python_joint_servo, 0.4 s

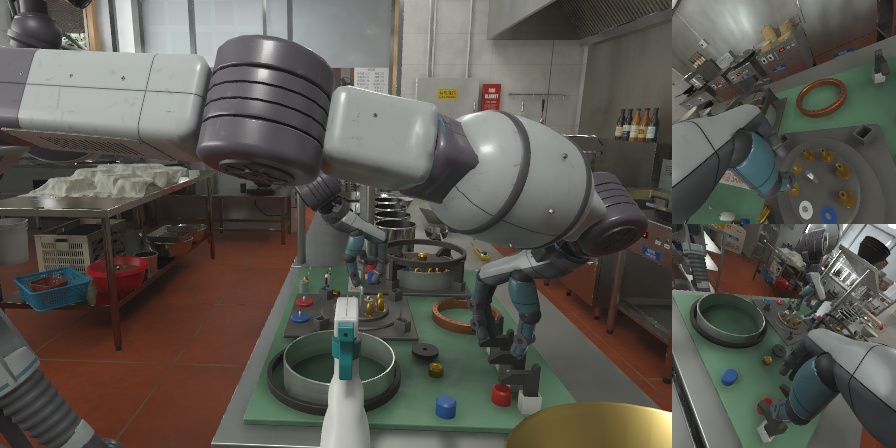R joints 112 26 -112 46 -36 79 76, 854 -187 128, -1 2 -100, -38 92 2, 45, tips 21 25 154, 30 91 155, 6 91 155. L joints 114 48 -114 116 41 -75 105, 694 197 95, 1 0 -100, -92 -39 0, 16, tips 21 -33 153, 23 -83 155, 9 -55 88. Torso joints 482. Camera 530 -848 466, 8 97 -22, 100 -9 1
right.servo_j([1.952, 0.450, -1.963, 0.805, -0.621, 1.387, 1.328])
right.gripper.move(0.045)
right.move_thumb(0.021, 0.025, 0.154)
right.move_index(0.030, 0.091, 0.155)
right.move_middle(0.006, 0.091, 0.155)
left.servo_j([1.984, 0.838, -1.982, 2.029, 0.722, -1.315, 1.839])
left.gripper.move(0.016)
left.move_thumb(0.021, -0.033, 0.153)
left.move_index(0.023, -0.083, 0.155)
left.move_middle(0.009, -0.055, 0.088)
torso.move(0.482)

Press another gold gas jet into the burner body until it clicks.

right.servo_j([1.953, 0.451, -1.963, 0.808, -0.621, 1.385, 1.330])
left.servo_j([1.991, 0.856, -1.984, 2.041, 0.716, -1.293, 1.807])
left.gripper.move(0.017)
left.move_thumb(0.021, -0.031, 0.154)
left.move_index(0.023, -0.085, 0.155)
left.move_middle(0.009, -0.055, 0.092)
